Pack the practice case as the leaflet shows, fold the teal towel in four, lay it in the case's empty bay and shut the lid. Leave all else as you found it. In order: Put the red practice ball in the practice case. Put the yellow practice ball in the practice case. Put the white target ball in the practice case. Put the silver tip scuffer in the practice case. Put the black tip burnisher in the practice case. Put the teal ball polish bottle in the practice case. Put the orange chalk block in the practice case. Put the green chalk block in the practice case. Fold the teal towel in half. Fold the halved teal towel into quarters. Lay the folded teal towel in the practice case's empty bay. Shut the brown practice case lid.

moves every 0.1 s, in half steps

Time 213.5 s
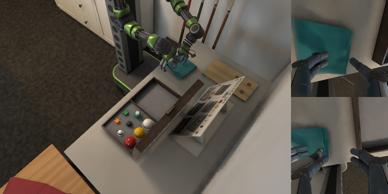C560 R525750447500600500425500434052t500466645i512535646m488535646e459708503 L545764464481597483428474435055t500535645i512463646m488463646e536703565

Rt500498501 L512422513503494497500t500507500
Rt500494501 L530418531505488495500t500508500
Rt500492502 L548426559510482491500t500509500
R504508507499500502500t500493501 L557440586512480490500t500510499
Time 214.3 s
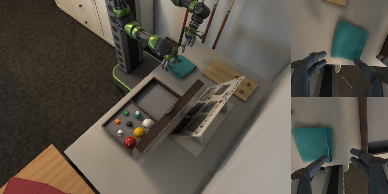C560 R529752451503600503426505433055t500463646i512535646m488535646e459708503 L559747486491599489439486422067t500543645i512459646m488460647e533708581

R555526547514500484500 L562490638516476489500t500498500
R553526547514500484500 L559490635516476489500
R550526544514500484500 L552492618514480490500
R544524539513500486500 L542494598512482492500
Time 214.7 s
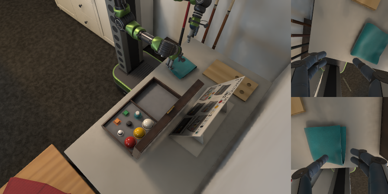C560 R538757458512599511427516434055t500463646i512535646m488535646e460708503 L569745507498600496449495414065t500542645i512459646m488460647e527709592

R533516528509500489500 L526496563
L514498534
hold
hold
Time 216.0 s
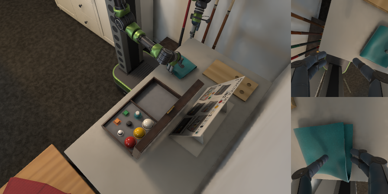C560 R541773460518597514425523438055t500463646i512535646m488535646e459708504 L573745515500600500454499411065t500542645i512459646m488460647e525709594

hold
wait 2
Ri500500501
hold
R501500502t500505500i500496501m500496501
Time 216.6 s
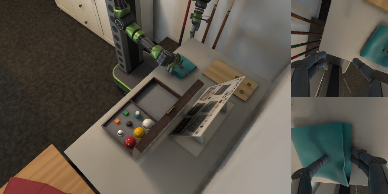C560 R540775460518597514425522438054t500463646i512534646m488534646e460708503 L572745516500600500454499411065t500542645i512459646m488460647e525709594

R501500504501500498500i500495500
R504500507503500495500t500505500i500495500m500495500
R504500507505500495500t500506500i500495500m500495500
R506500507507500494500t500506500i500495500m500495500
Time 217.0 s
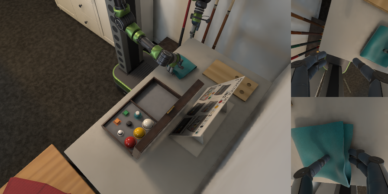C560 R541775461519597515425524438044t500468646i512529647m488530647e459708503 L573745515500600500454499411065t500542645i512459646m488460647e525709594

R506500507506500492500t500506500i500495500m500495500
R506500507506500492500t500506500i500495500m500495500
R504500507507500490500t500506499i500495500m500495500
R504500505507500490500t500506499i500495500m500495500
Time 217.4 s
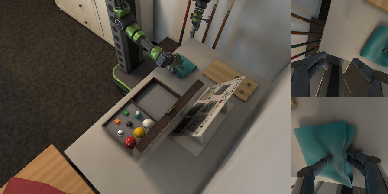C560 R542775462523595518426530439033t500475646i512524647m488524647e460708503 L573745515500600500454499411065t500542645i512459646m488460647e525709594

R504500505509500489500t500506500i500495500m500495500
R505500505511500487500t500505500i500495500m500495500
R506502507513500486500t500505500i500495500m500494500
R504502505514500484500t500506500i500494500m500494500
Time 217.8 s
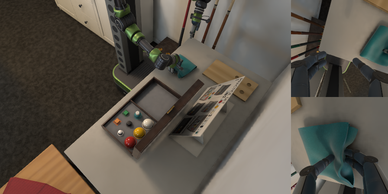C560 R543775462530592524429538441023t500480646i512519647m488520647e460708502 L572745515500600500454499411065t500542645i512459646m488460647e525709594

R504502505514500482500t500506500i500494500m500494500
R503500503512500484500t500506500i500494500m500494500
R501500504t500507499i500493499m500494499
Rt500505499i500493499m500493499
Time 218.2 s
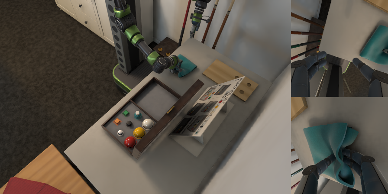C560 R544775463537588530432548444014t500484647i512515648m488515647e460708501 L572745515500600500454499411065t500542645i512459646m488460647e525709594

Rt500502499i500493499m500493499
Ri500492499
Ri500492499m500493499
Ri500492499m500493499
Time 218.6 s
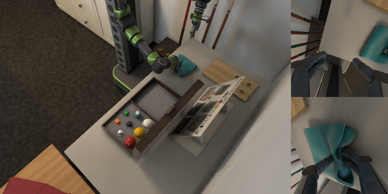C560 R544775463538587531433549444013t500482647i512511648m488512648e460708500 L573745515500600500454499411065t500542645i512459646m488460647e525709594

Ri500491499m500492499
Ri500496498m500492498
Rm500491499
Rt500508497i500492497m500494497
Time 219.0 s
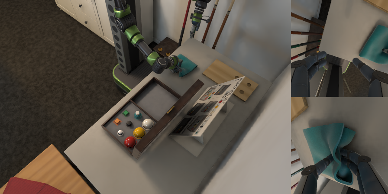C560 R544775463538587531433549444012t500481647i512510648m488508649e460708501 L573745515500600500454499411065t500542645i512459646m488460647e525709594

R498486501499506498500t500515494i500486495m500489495
R494462500499516496500t500522490i500481492m500484491
R491440498500526492500t500525488i500479490m500481490
R489426497499532490500t500525488
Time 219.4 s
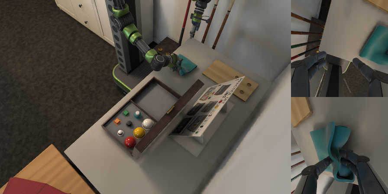C560 R543769463542587527429550450007t500482646i512506647m488507647e457709504 L573745515500600500454499411065t500542645i512459646m488460647e525709594

R485422492501536487500
R479422485501538487500
R470424473501542487500
R458424462500546485500
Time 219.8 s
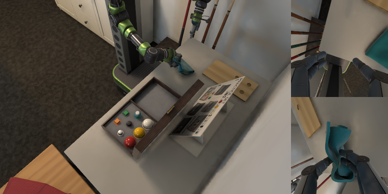C560 R540757459552584517423555466007t500483646i512506647m488507647e450709514 L572745516500600500454499411065t500542645i512459646m488460647e525709594

R446426449500550485500
R440428440500552485500
R437432437500554485500
R435438433500554485500
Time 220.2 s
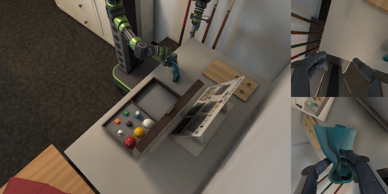C560 R531746449561579500422561489007t500483646i512506647m488507647e445709523 L572745516500600500454499411065t500542645i512459646m488460647e525709594

R433446432500554484500
R432454428498554484500
R429466426498554484500
R427474425498552486500
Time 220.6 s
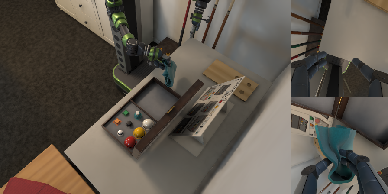C560 R520738437565573481427568511007t500483646i512506647m488507647e443708531 L573745515500600500454499411065t500542645i512459646m488460647e525709594

R425484424500552485500
R424492422500552485500
R426498421500552485500
R426502421498552486500
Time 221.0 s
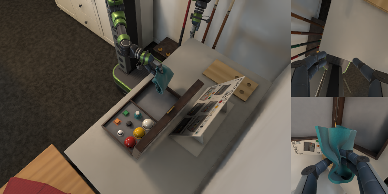C560 R509737424563568463439573530006t500484645i512506647m488507647e445707534 L573745515500600500454499411065t500542645i512459646m488460647e525709594

R430504428499550488500
R437504437499544488500
R454504455500532492500
R474500474
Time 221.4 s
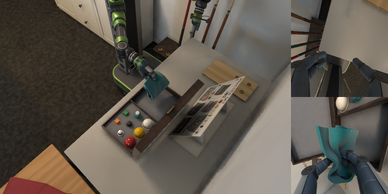C560 R499738413557564449451577542006t500484645i512506647m488507647e446707534 L572745515500600500454499411065t500542645i512459646m488460647e525709594

R489500489499510498500
hold
hold
hold
hold
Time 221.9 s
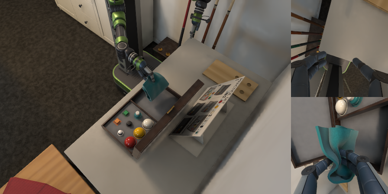C560 R498738412556564448453577543006t500484645i512506647m488507647e446707534 L573745515500600500454499411065t500542645i512459646m488460647e525709594

hold
hold
R510514485
R520532467
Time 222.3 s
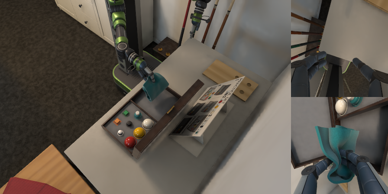C560 R499739411556564448453577543006t500484645i512506647m488507647e446707534 L572745516500600500454499411065t500542645i512459646m488460647e525709594

R532548452
R536556444
R535560447
R528562453
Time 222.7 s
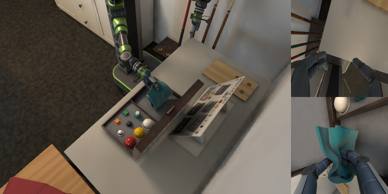C560 R505748402556564448453577543006t500484645i512506647m488507647e447709524 L573745515500600500454500411065t500542645i512459646m488460647e525709594

R515558471505500503500
R503554487508500508500
R491548505511500511500
R483544513511502511500
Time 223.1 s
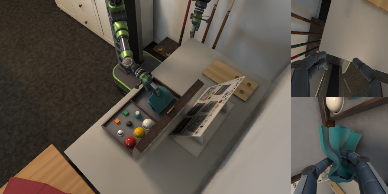C560 R505757400554568451450573546006t500484645i512506648m488507647e448709517 L572745515500600500454499411065t500542645i512459646m488460647e525709594

R477540521511502511500 L499500502
R477536521509502510500
R482526518507500509500t500522490
hold
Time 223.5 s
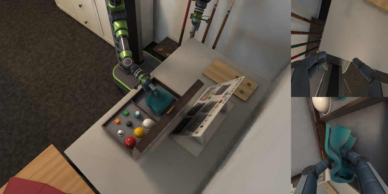C560 R502763403550573454446568550006t500484645i512507648m488507647e448709519 L572745516500600500454499411065t500542645i512459646m488460647e525709594

hold
hold
hold
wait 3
R499496502502500501500t500518492i500485492m500486493
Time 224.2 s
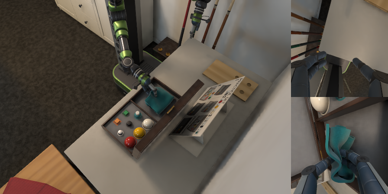C560 R502763403549574454445567550006t500484645i512507648m488507647e448709519 L572745515500600500454499411065t500542645i512459646m488460647e525709594

R497496503505500505500t500503497i500502497m500503498
R495494505508500508500t500486501i500521499m500521500
R493496506509500510500t500479501i500522499m500524500
R494496508509500510500t500478501i500527499m500526499
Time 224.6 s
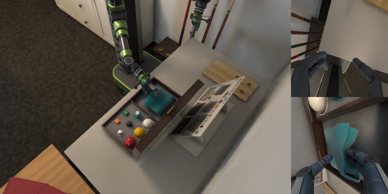C560 R501763404546578457443563553039t500470645i512525647m488527647e448709519 L572745515500600500454499411065t500542645i512459646m488460647e525709594

R493496506508500508500t500488500i500515499m500514499
R494494508508500508500t500496500i500507500m500505500
R493494506508500508500
R493494506507500510500t500501500m500499500
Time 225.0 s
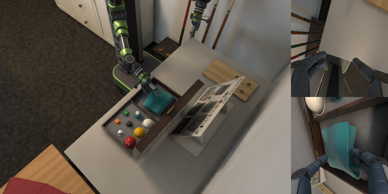C560 R500762405542582461440557555057t500462645i512536647m488536647e448709519 L572745515500600500454499411065t500542645i512459646m488460647e525709594

R493496506509500510500
R493496506509500510500
R493494506508500508500
R494494508508500508500
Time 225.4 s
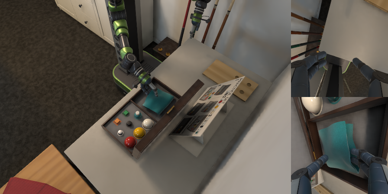C560 R499762406538586465437551558056t500463645i512536647m488535646e448709519 L572745515500600500454499411065t500542645i512459646m488460647e525709594

R492492508507500509500
R484480517
R474466524
R467456532502500501500
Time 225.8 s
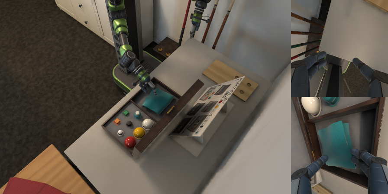C560 R496759408535588467435548559056t500463645i512536647m488535646e448709520 L572745515500600500454500411065t500542645i512459646m488460647e525709594

R467448532
R475432524
R487414514
R499390502499494502500
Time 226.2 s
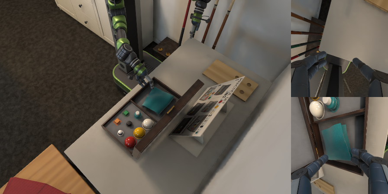C560 R493748412535588468435547559056t500463645i512536647m488535646e447709525 L572745516500600500454499411065t500542645i512459646m488460647e525709594

R507372496500488506500
R514362490499480511500
R517358485500474515500
R519360478502470516500
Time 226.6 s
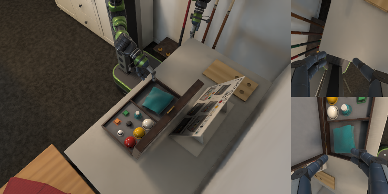C560 R495726410533590471426544552056t500463645i512536647m488535646e448709518 L572745516500600500454499411065t500542645i512459646m488460647e525709594

R519358472505470517500
R521360463508478512500
R523364456511486509500
R525368447512494505500
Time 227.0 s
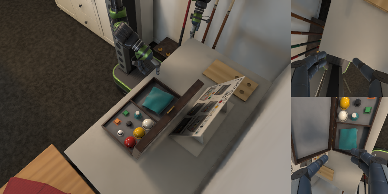C560 R499704404530593479418536544056t500463645i512536647m488535646e453708497 L572745515500600500454500411065t500542645i512459646m488460647e525709594

R527372441508498506500
R531376431502502508500
R533382424495502512500
R539390416488500516500
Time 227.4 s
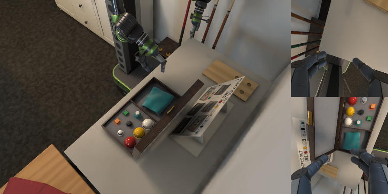C560 R504685392525595480416532545056t500463645i512536647m488535646e459699474 L572745515500600500454500411065t500542645i512459646m488460647e525709594

R541400408485500519500
R546418398488502522500
R550436388493506521500
R552468382505512519500
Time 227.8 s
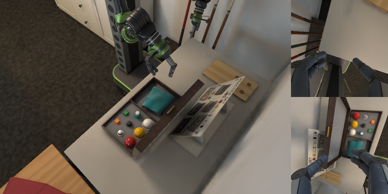C560 R511673375514596475414524544056t500463645i512536647m488535646e468687456 L572745515500600500454500411065t500542645i512459646m488460647e525709594

R550496376514518515500
R546530381524524512500
R538556392528528511500
R528576413529528508500
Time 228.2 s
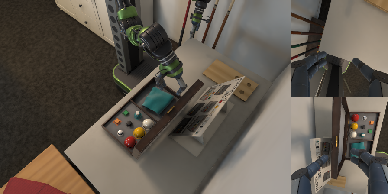C560 R518677356504599487419510557056t500463645i512536647m488535646e475671443 L572745515500600500454500411065t500542645i512459646m488460647e525709595

R519584434527528507500
R508586460520522505500
R501580481513516503500
R496558495
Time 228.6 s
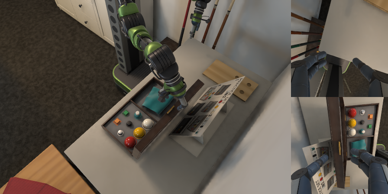C560 R519691349500600499426500567056t500463645i512536647m488535646e477662438 L572745515500600500454500411065t500542645i512459646m488460647e525709595

hold
hold
hold
hold
hold
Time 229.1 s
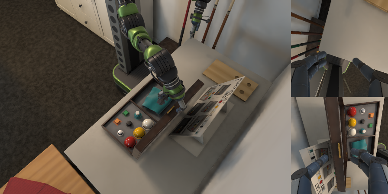C560 R519693349500600500427500568056t500463645i512536647m488535646e477663439 L572745515500600500454500411065t500542645i512459646m488460647e525709595

hold
hold
R502496506
hold
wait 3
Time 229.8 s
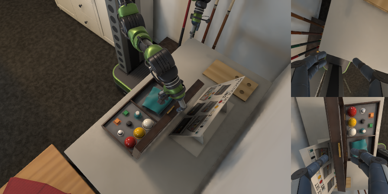C560 R519693349500600499427500568056t500463645i512536647m488535646e477663439 L572745515500600500454500411065t500542645i512459646m488460647e525709595

Rt500508500i500492500m500492500
Rt500512500i500488500m500488500
Rt500512500i500488500m500488500
Rt500512500i500488500m500488500
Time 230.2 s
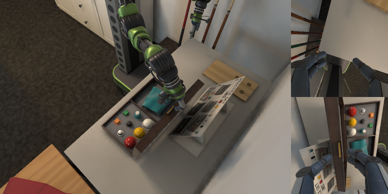C560 R519693349500600499427500568033t500475645i512525647m488524647e477663439 L572745515500600500454500411065t500542645i512459646m488460647e525709595

Rt500502500i500498500m500498500
Rt500509497i500493498m500493498
Rt500505500i500495500m500495500
Rt500508498i500493498m500494499
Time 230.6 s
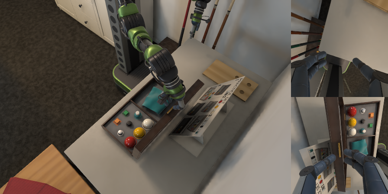C560 R519693349500600499427500568018t500483644i512518646m488517646e477663439 L572745515500600500454500411065t500542645i512459646m488460647e525709595

Rt500499502i500499501m500499501
Rt500503499i500497499m500497499
Rt500510497i500492498m500492498
Rt500502500i500499500m500499500
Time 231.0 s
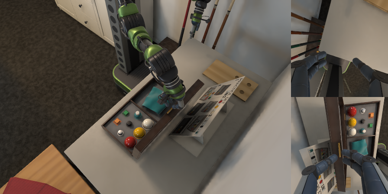C560 R519693349500600499427500568007t500489643i512512645m488512645e477663439 L572745515500600500454500411065t500542645i512459646m488460647e525709595

Rt500505498i500496499m500496499
Rt500493503i500504502m500504502
hold
Rt500494502
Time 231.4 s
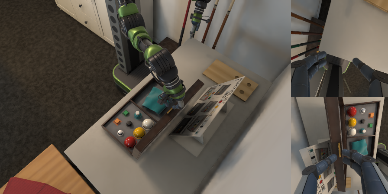C560 R519693349500600499427500568014t500484645i512515646m488515647e477663439 L572745515500600500454500411065t500542645i512459646m488460647e525709595

hold
hold
R499510502
R498534501
R494552502500502500500
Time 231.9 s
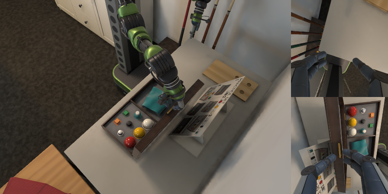C560 R519695349500600499427501568016t500483645i512515647m488516647e477664439 L572745515500600500454500411065t500542645i512459646m488460647e525709595

R488558508499502498500
R472544525496502493500
R448524550488500487500
R425506573482500480500
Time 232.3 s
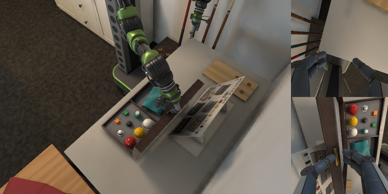C560 R516703351503600497427504568018t500481646i512515647m488516647e474672443 L572745515500600500454500411065t500542645i512459646m488460647e525709595

R404504594476500475500t500503500
R396508602473500470500
R392516605470500469500t500504499
R394528603472500468500t500505499
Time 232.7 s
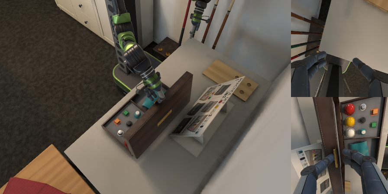C560 R501704365518597483429525566018t500481646i512515647m488516647e461692462 L572745515500600500454500411065t500542645i512459646m488460647e525709595

R397538600473500470500
R402550596473500470500t500504499
R406560593470500469500
R411572589470500469500
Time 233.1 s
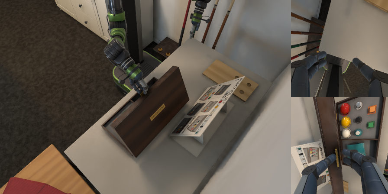C560 R485711380534589468435546561015t500484646i512516647m488516647e450705487 L572745515500600500454500411065t500542645i512459646m488460647e525709594

R414582585470500469500t500502499
R420590579470500469500t500501499
R425600573470500469500
R433608565470502469500t500498501
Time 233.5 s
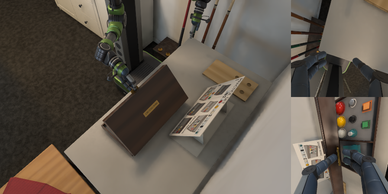C560 R473725392549575455445566551013t500485645i512516647m488516647e448709510 L572745516500600500454499411065t500542645i512459646m488460647e525709594

R440616559470502469500
R448620550470502469500
R454620542473502470500
R464612533473502472500t500499500
